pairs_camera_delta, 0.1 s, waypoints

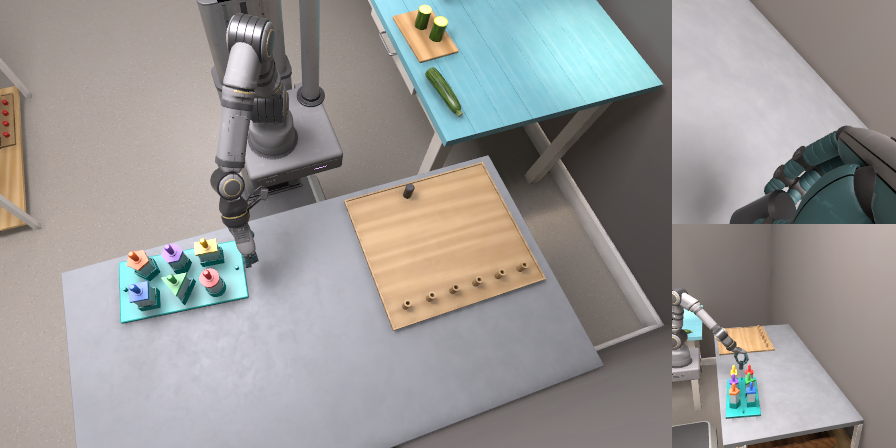R -216 76 1126, -4 41 91, 23 89 -39, 17, tips 13 24 104, 19 52 105, 3 54 105. Base. Camera 1988, 4 -41 -91

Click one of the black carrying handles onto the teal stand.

position x=-48 y=+19 z=+11 rotation rx=-0.2 ry=-0.4 rz=+0.0 grip=-14 thumb thumb_x=+3 thumb_y=+30 thumb_z=-14 index index_x=-2 index_y=-15 index_z=-6 middle middle_x=+1 middle_y=-16 middle_z=-8 | base forward=+0 left=+0 turn_left=+0.0
